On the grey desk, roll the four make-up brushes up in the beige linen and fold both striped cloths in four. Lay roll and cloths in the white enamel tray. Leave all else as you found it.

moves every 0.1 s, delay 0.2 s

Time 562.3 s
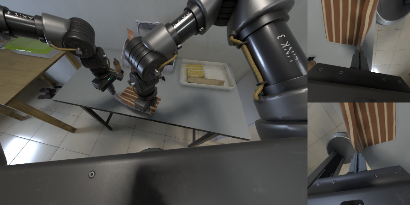C558 R487615310500600500547500588003e537513327 L438614335500600500453500411003e391515310 E495558

hold
hold
R503500505500499500500 L502500503499499500500
R506500511499498500500 L505500507499498500500
R509500514499497500500 L506500509499497501500
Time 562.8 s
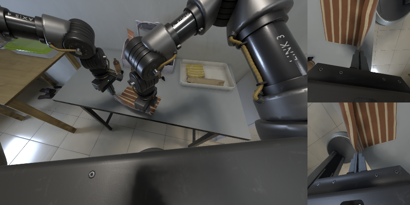C558 R487615310500600500547500588003e537513328 L438615335500600500454500411003e390515310 E495558

R509500514499497501500 L507500510499497501500
R508500513499497501500 L506500510
R507500513 L506500510499498500500
R507500513499498500500 L505501510499498500500
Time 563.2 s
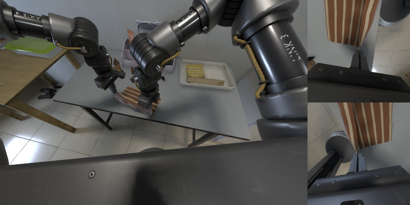C558 R490615314500600499544501590003e541514329 L440615338499600499457499410003e393516311 E495558

R507500513499497501500 L506501510499498501500
R507501513499498501500 L506501511499498501500
R507502513499499501500 L506502512498499501500
R506503513498500500500 L506503512
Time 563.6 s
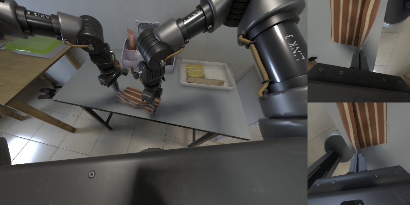C558 R493615320499600497541503591003e547515330 L442615342499600497459497409003e398517314 E495558

R505505513498500501500e507503502 L505505513498500501500e516502506
R505506513 L505506513
R506506513499500501500 L506507513499500501500
R506507511498500501500 L506507512499500501500
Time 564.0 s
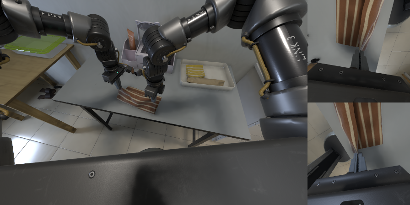C558 R495616325498600494540506591003e550516331 L444616347498600495460494409003e403518316 E495558

R505508511 L505507511498500501500
R504508510499500501500 L505508511
R504508510499500501500 L505508510499500500500
R504509509498500500500 L504508509499500501500
